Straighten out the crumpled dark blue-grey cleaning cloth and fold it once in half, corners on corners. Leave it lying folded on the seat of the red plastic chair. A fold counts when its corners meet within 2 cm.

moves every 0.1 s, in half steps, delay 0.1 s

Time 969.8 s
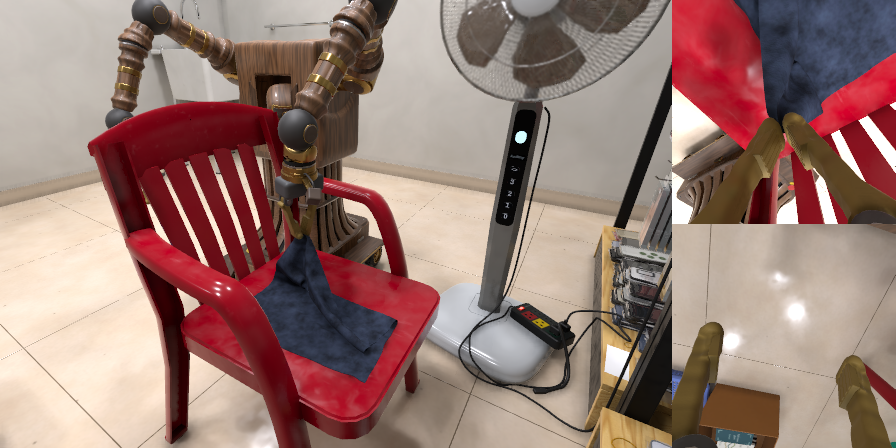C525 R355598504500600500583500444100e377476539 L482587426499600509420504441002e519475460

L551558557510518491500
L542564551507512494500
L534568544504510495500
L530572540
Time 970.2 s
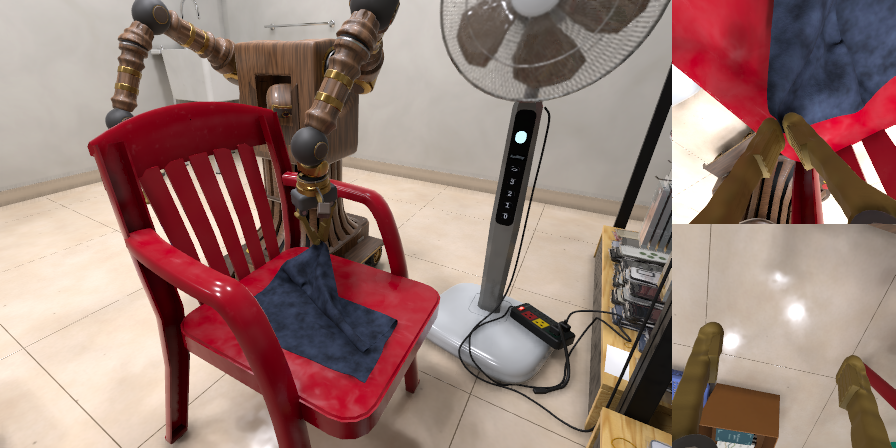C525 R355598504500600500583500444100e377476539 L490596434506599515414512450002e520478458

L528572537501506496500
L528572537
L525566534503504499520
L518540524503504499500
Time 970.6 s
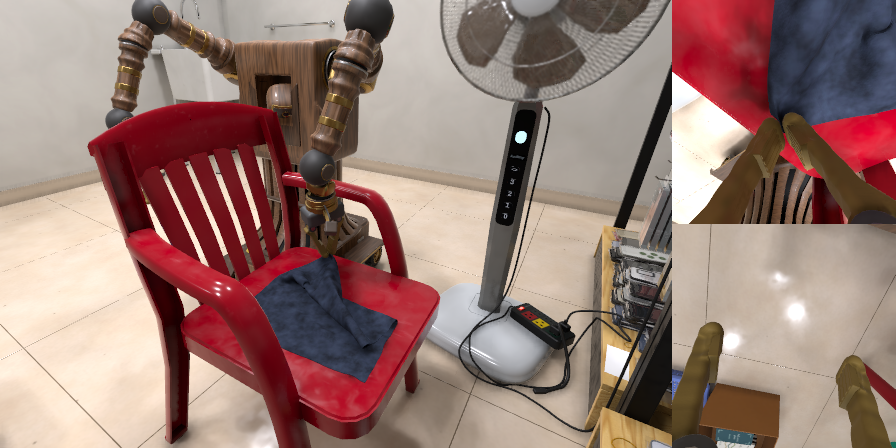C525 R355598504500600500583500444100e377476539 L495608440508598516413515454002e517485456

L510508513
L503474497
L501454481497502501500
L507456455491508505500
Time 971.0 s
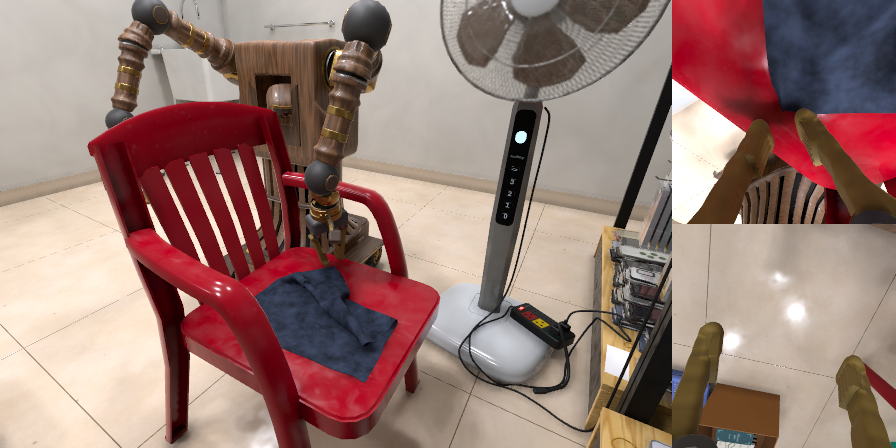C525 R355598504500600500583500444100e377476539 L497612443509598517412516455022e516487455

L516468431487516510504
L525480409484524513500
L530488398482526514505
L531490394479526515500
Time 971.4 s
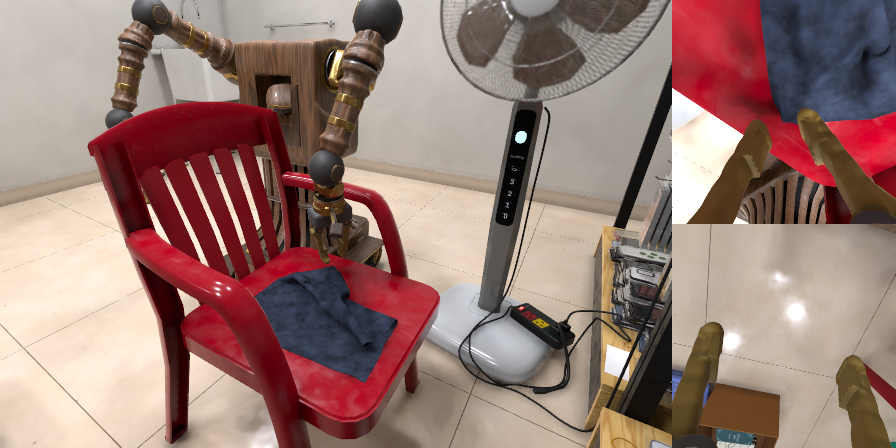C525 R355598504500600500583500444100e377476539 L498606433506599512409510461026e523485456

L530492398480526513500
L525494426485518511500
hold
L508496484
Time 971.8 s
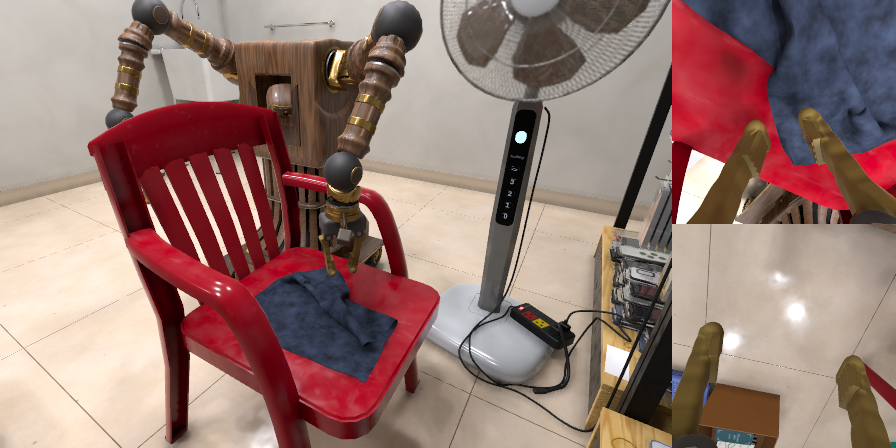C525 R355598504500600500583500444100e377476539 L503605418499600502404499473028e532489456

L502496494497502501500
hold
L501498503
L501502503
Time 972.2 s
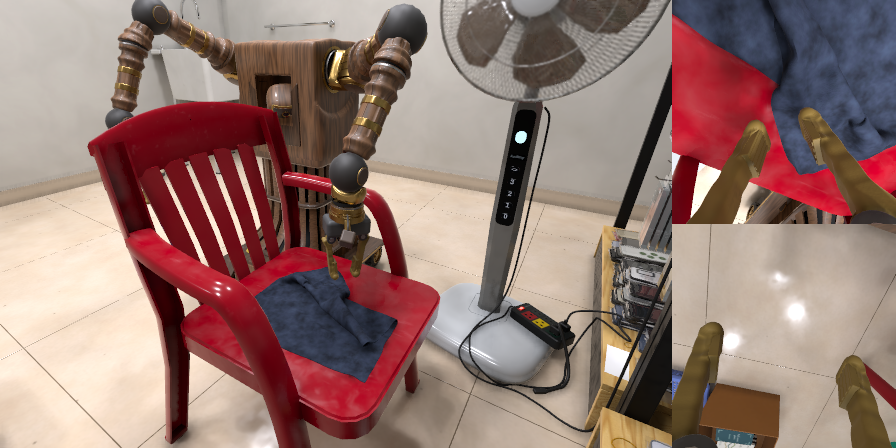C525 R355598504500600500583500444100e377476539 L503605415497600500403497475028e533490456

L505520504
L507538505
L509552506
L509554506
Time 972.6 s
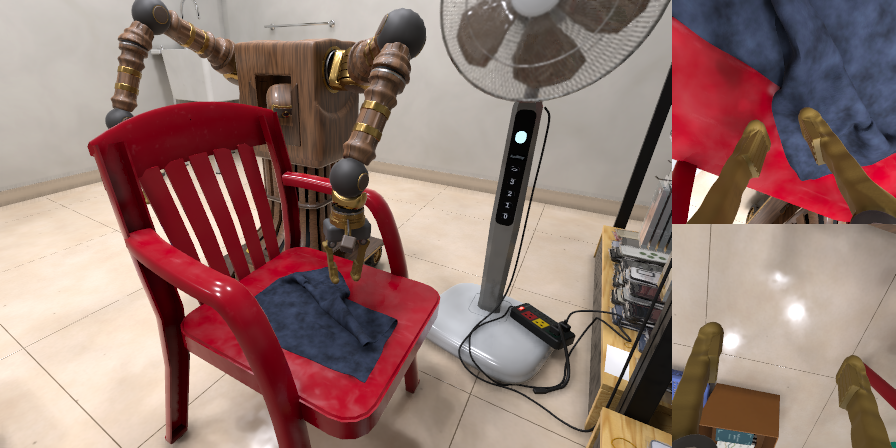C525 R355598504500600500583500444100e377476539 L504609415497600500403498475028e533492455

L507548505
L505538504498500499490
L502524501
L503512499500500500485
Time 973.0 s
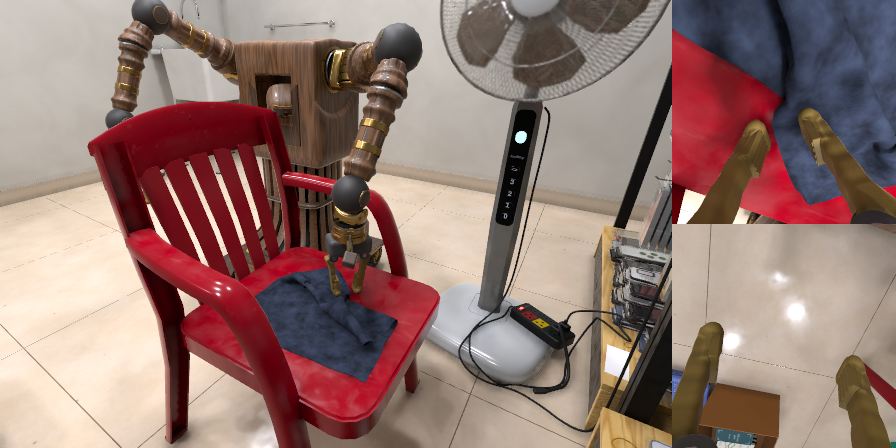C525 R355598504500600500583500444100e377476539 L505617416498600500403498475024e531498454

hold
L506506500500500500494
L506506502501500498494
hold
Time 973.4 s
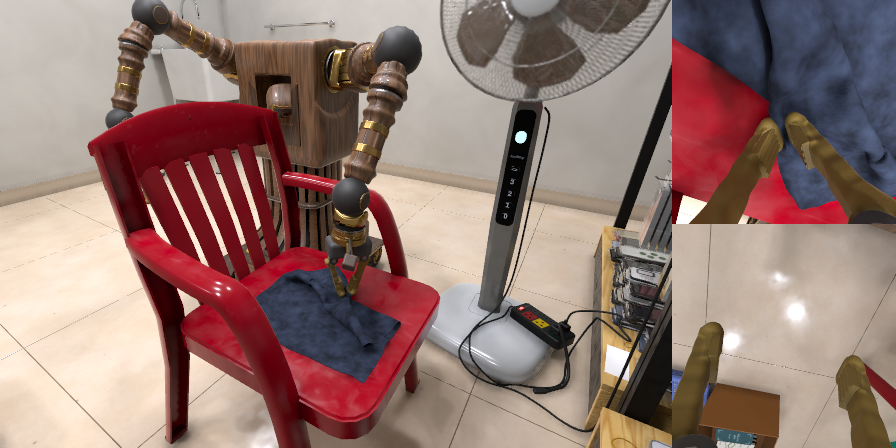C525 R355598505500600500583500444100e377476539 L504617415497600499403497475005e531499454

L504504506501500498495
L503502508
L503494508
L503482508
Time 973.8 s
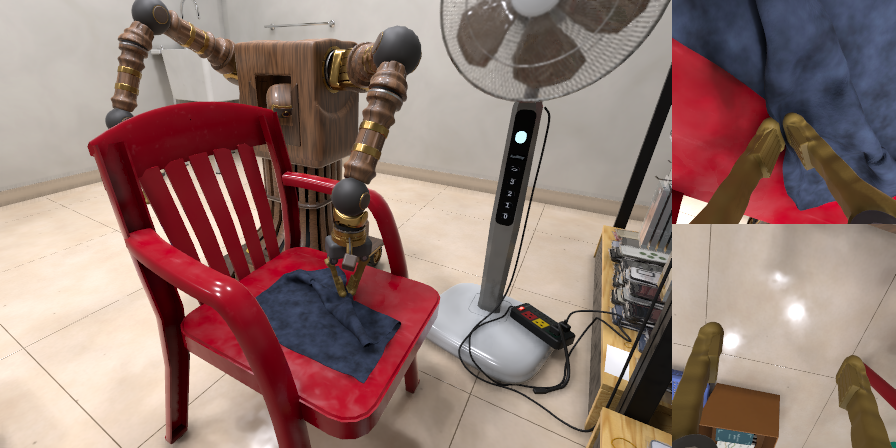C525 R355598505500600500583500444100e377476539 L505617415497600499403497475002e531499453

L502468507
L502452507
L500442511
L500440511
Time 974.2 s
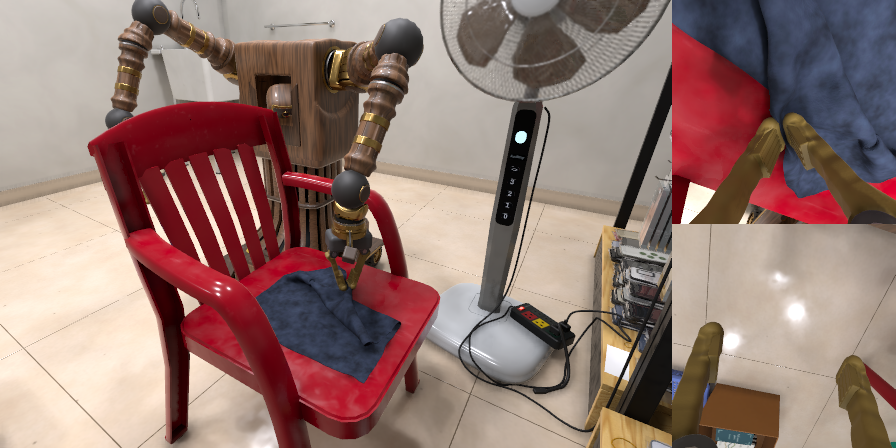C525 R355598504500600500583500444100e377476539 L505613416498600500403498475002e532496454

L500454511
hold
hold
hold
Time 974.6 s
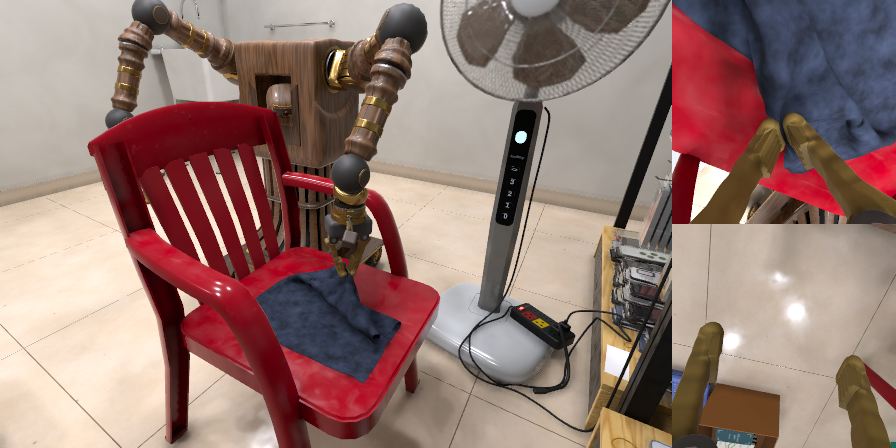C525 R355598504500600500583500444100e377476539 L505606417498600500403498475002e533490456

hold
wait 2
L501486509501488496500
L500476515505474493500
L500468522508464490500
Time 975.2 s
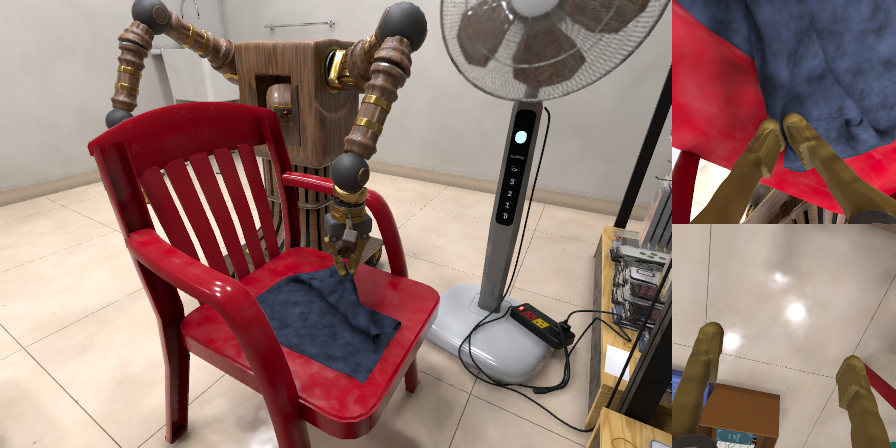C525 R355598504500600500583500444100e377476539 L504605417498600500404499472002e533489456

L501466524509460488500
L500466528510458487500
L501464530510458487500
L501466530510458487500
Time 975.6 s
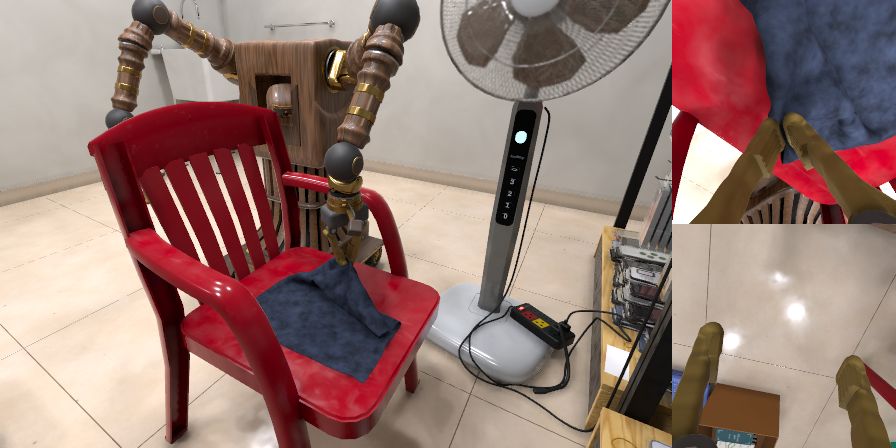C525 R355598504500600500583500444100e377476539 L504600421504600505412506452002e530484457

L503468531510458487500
L504472534510458487500
L505474536509458488500
L507474537509458488500
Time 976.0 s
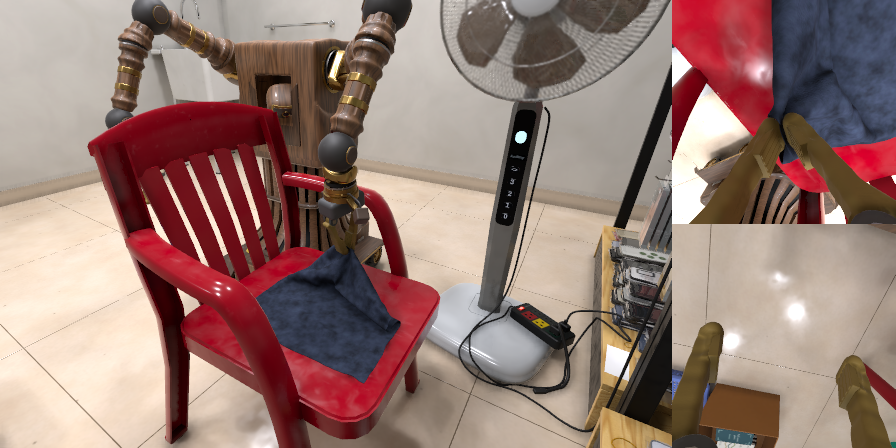C525 R355598504500600500583500444100e377476539 L504596426509599512426515434002e526479458

L507476537509460488500
L504482527506470490500
L504488517
hold
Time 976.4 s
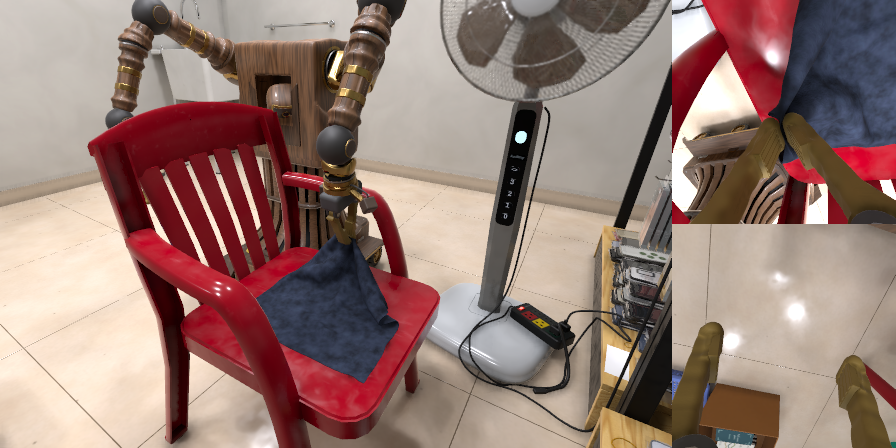C525 R355598504500600500583500444100e377476539 L505593431511598518441521422002e523476460

hold
hold
L501498503
hold
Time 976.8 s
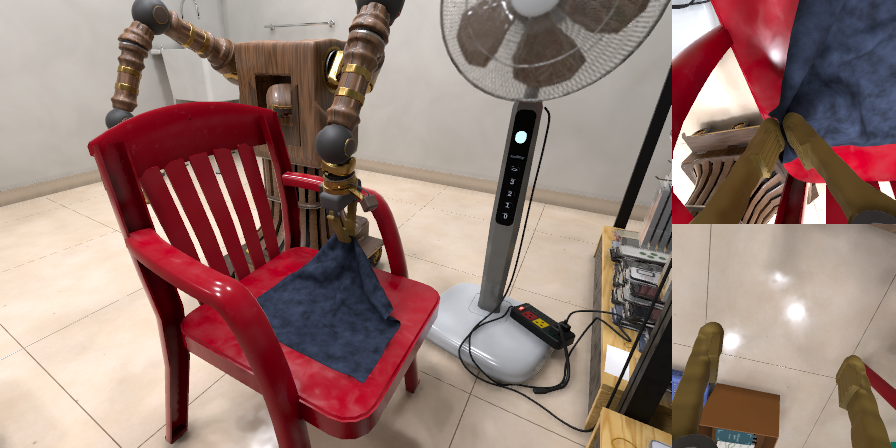C525 R355598504500600500583500444100e377476539 L505592431512598519443522421002e523475460

hold
hold
L490478481494500504500
L479456461486498507500
L469442443479498511500
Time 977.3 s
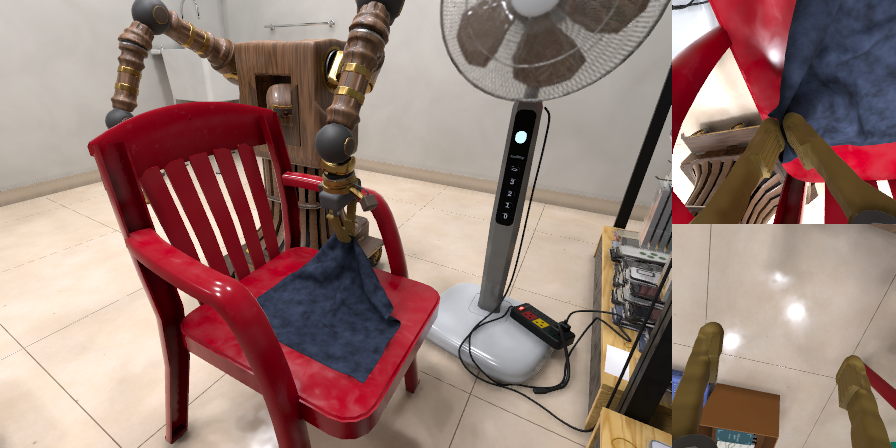C525 R355598504500600500583500444100e377476539 L505591430511598517443521420002e523475460

L464440434476498512500
L460448426476500512500
L457456423474500511500
L455468422474498511500
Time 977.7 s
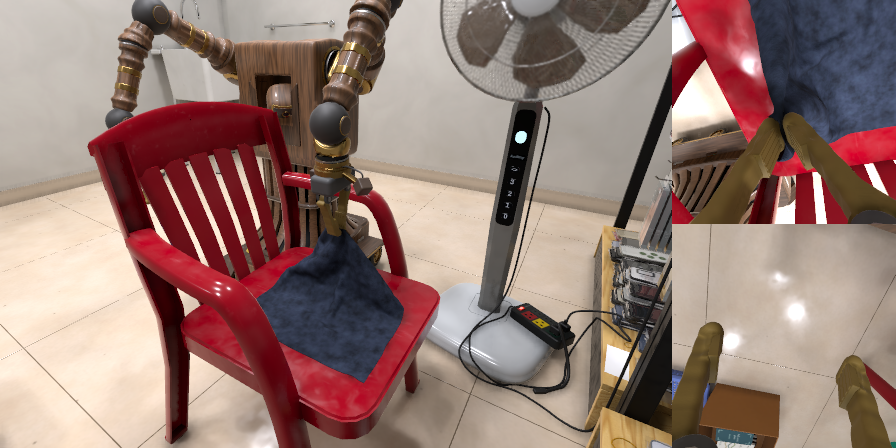C525 R355598504500600500583500444100e377476539 L499583419505600506443507418002e524471462

L455482424473498513500
L455500429476498512500
L458514432476500512500
L460526437476500512500
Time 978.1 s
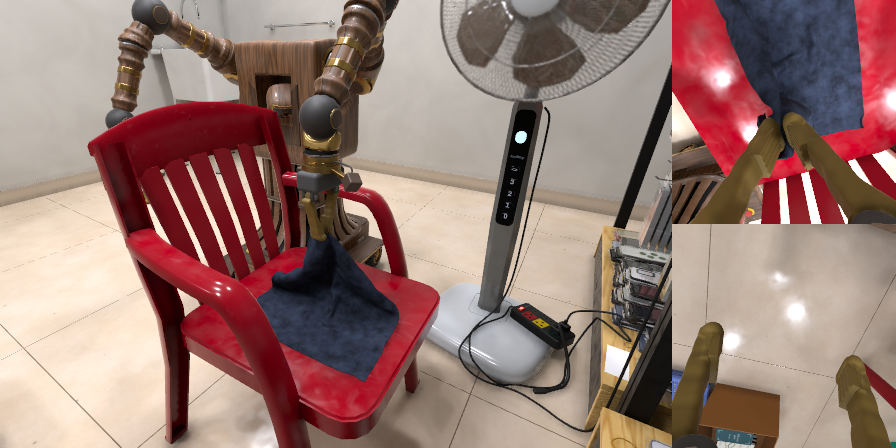C525 R355598504500600500583500444100e377476539 L491580407499600492443493418002e521472462

L464534443476500512500
L469542449477498510500
L471548454477498510500
L473554459479498511500
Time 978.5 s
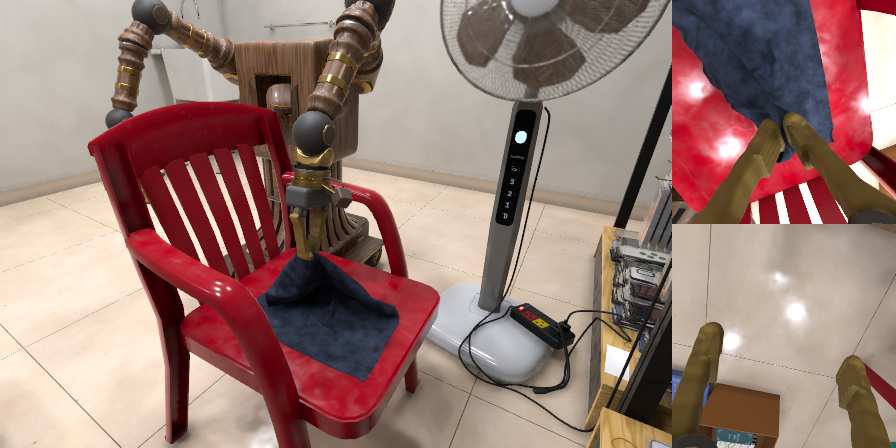C525 R355598504500600500583500444100e377476539 L486586398493598480445480419002e517477459

L475556464481500510500
L477556465482500508500
L478556468484500507500
L481556473487500506500
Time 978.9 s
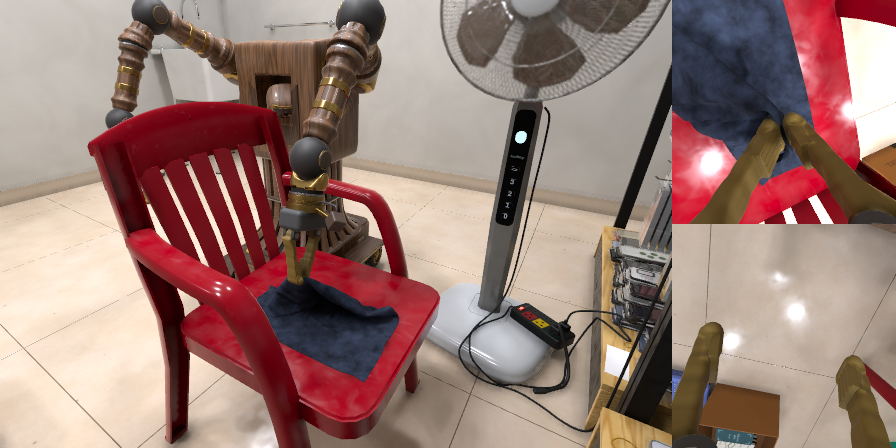C525 R355597504500600500583500444100e377476539 L482595391489595471446470421002e513485456

L482556476
L484554476
L485550479
L491536486
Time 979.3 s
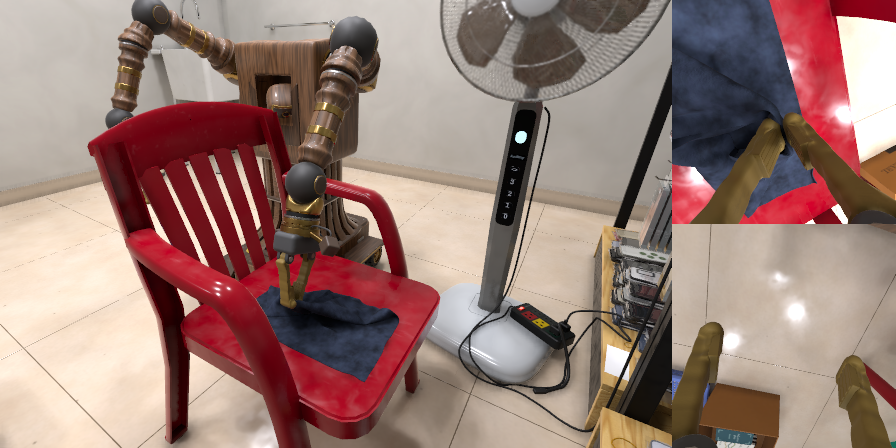C525 R355598504500600500583500444100e377476539 L478604387487594467447465423002e510495453

hold
hold
hold
hold
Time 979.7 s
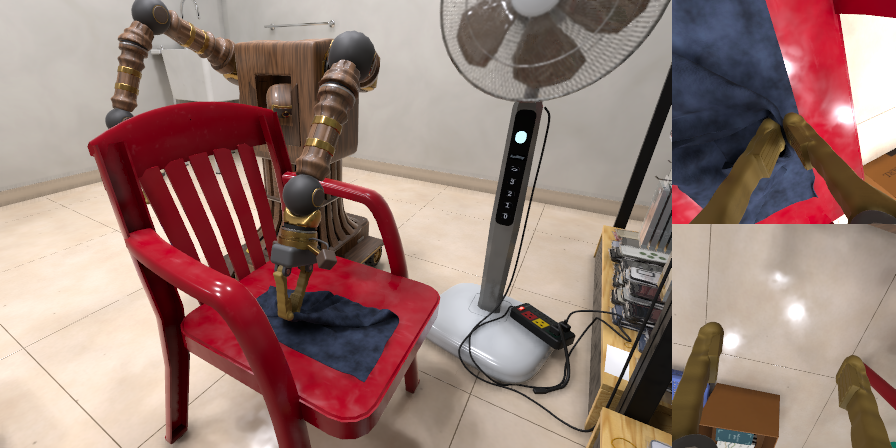C525 R355597504500600500583500444100e377476539 L478608385487593467447465423002e509501453

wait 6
L506470524504500500500
L513444544509500499500
L521422562513502501500
L527418573517502500500
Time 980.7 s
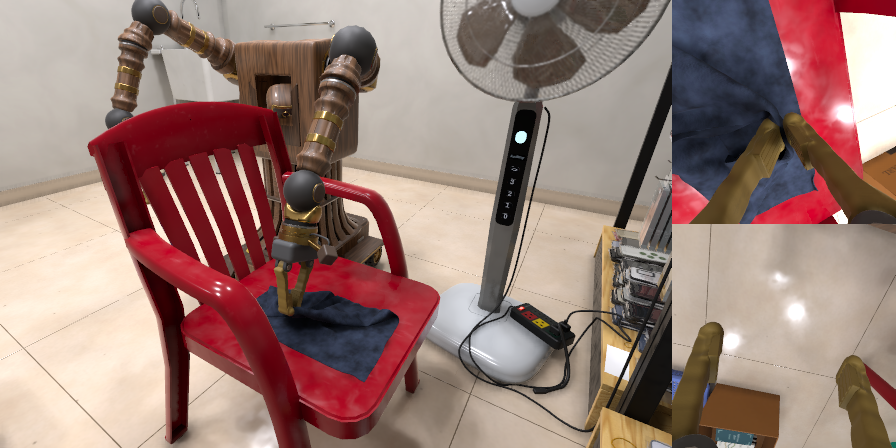C525 R355598504500600500583500444100e377476539 L478605387487594468447466422002e510497453

L532426582521502495500
L536436589523502492500
L540448595524502488500
L541460598525502486500
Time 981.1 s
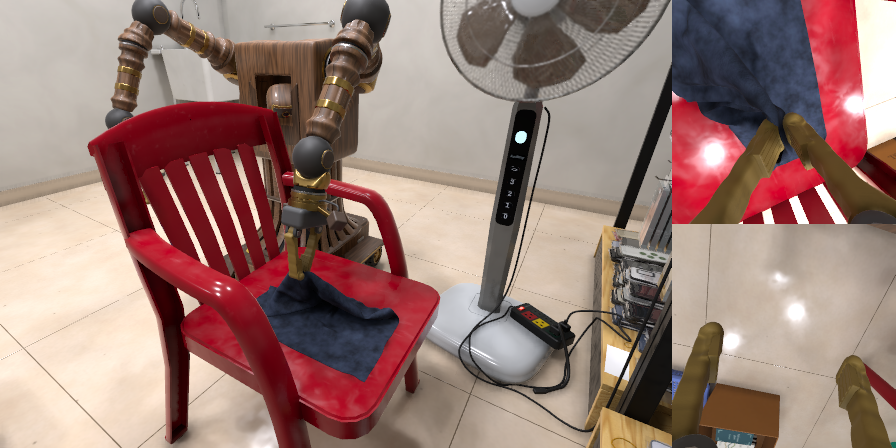C525 R355598504500600500583500444100e377476539 L483594398488597477446474420002e516482457

L543476599525502486500
L545496597525500486500
L547516594525500486500
L547528589525500486500
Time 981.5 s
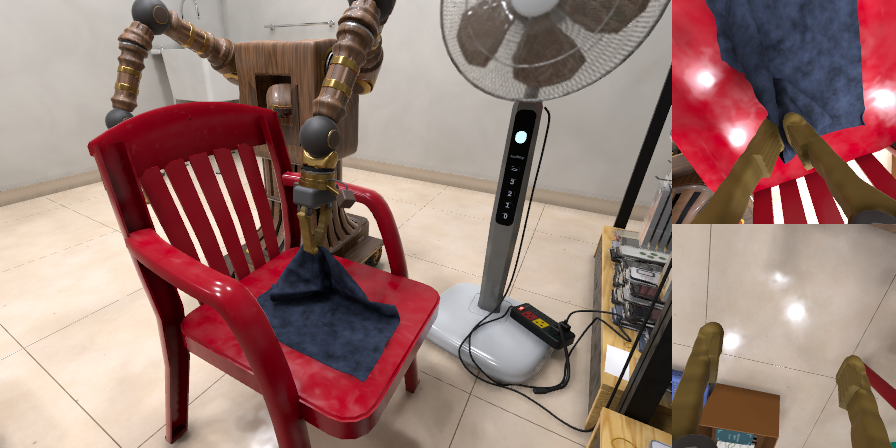C525 R355598504500600500583500444100e377476539 L489589413494599490444488418002e519474461

L538522573520502488500
L528506554514502491500
L508476523506502496500
L492450493500500500500
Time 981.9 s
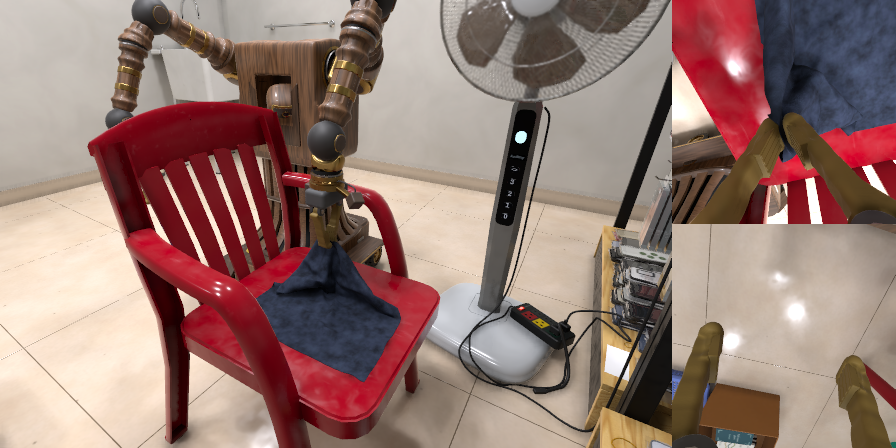C525 R355598504500600500583500444100e377476539 L495593425500600501443501418002e520473461

L476438467492500503500
L466440450489498506500
L460450439484500509500
L457464434481500510500
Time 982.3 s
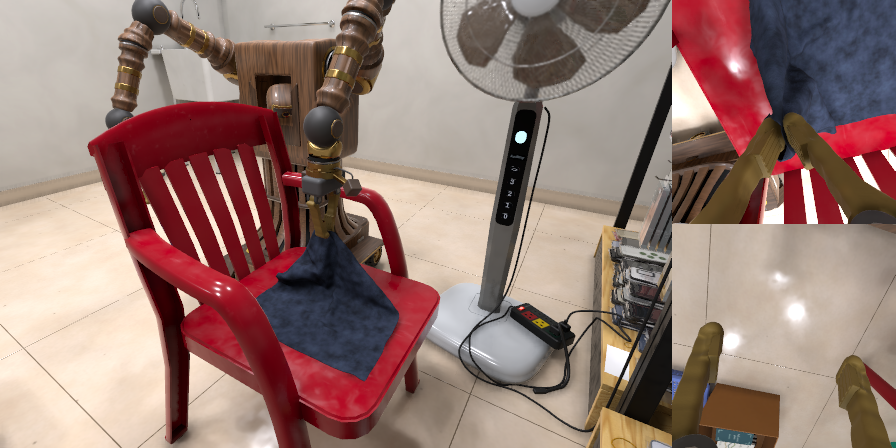C525 R355597504500600500583500444100e377476539 L493585422500600499443499418002e520469463

L456484431480500512500
L456504431480498512500
L459518434480498512500
L462528438479498511500
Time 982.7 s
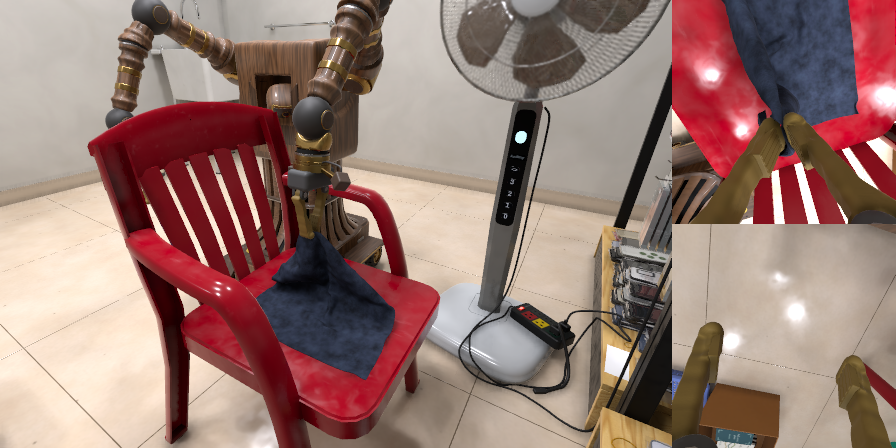C525 R355598504500600500583500444100e377476539 L486581411494599490444488418002e519470462

L466538444479500511500
L469546449480500512500
L473552455481500510500
L476556458481500510500
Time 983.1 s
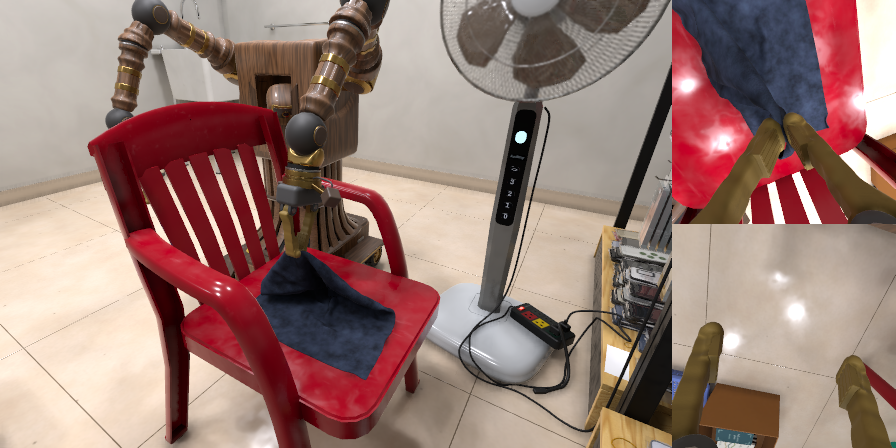C525 R355598504500600500583500444100e377476539 L480587401489597479446476419002e515477459

L478558463484500509500
L479558466486500507500
L480556469
L483556472492500503500
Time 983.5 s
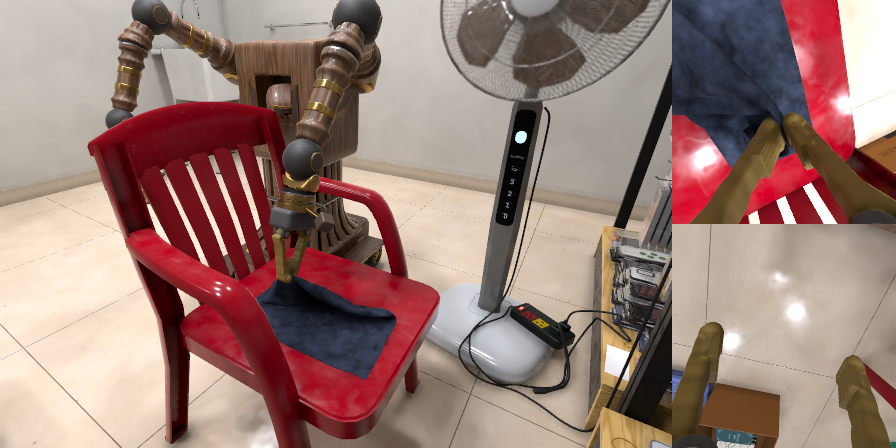C525 R355598504500600500583500444100e377476539 L476596394484594471447467422002e511486456

L485556473
L486552475
L491536484
L496520494
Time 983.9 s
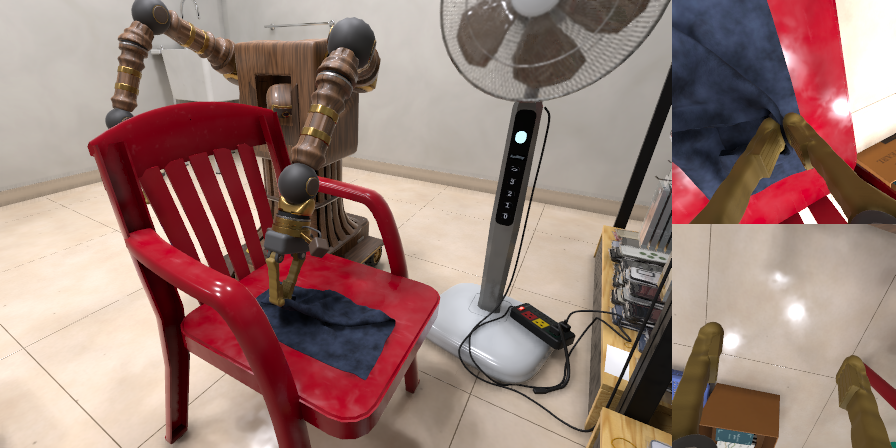C525 R355598504500600500583500444100e377476539 L473605389483593469447464423002e508497453

hold
hold
hold
hold
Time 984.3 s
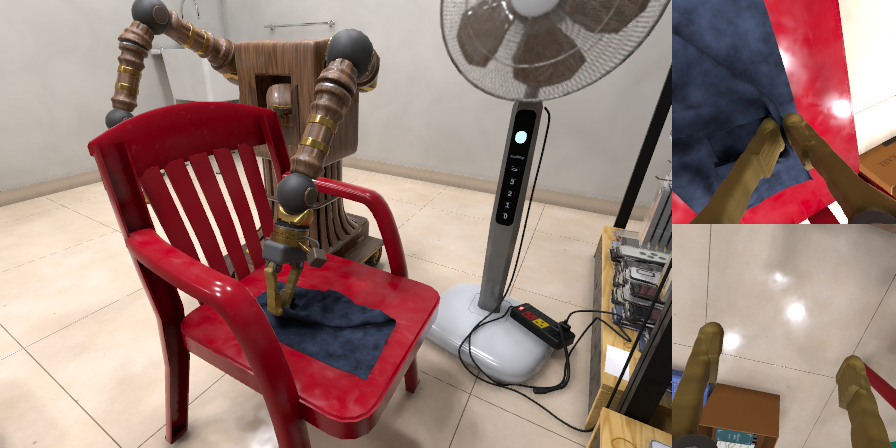C525 R355598504500600500583500444100e377476539 L472608388483593468448464423002e508500453

L497506497
L493514491
L491522490
L492522493
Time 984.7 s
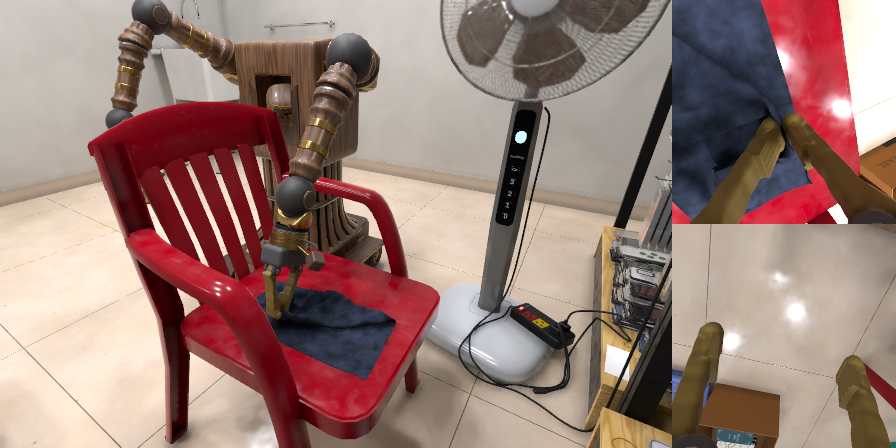C525 R355598504500600500583500444100e377476539 L472610387483593468447464423002e508502453

L495522496
L497520497500500500510
L497510497500500500509
L495500496500500500512
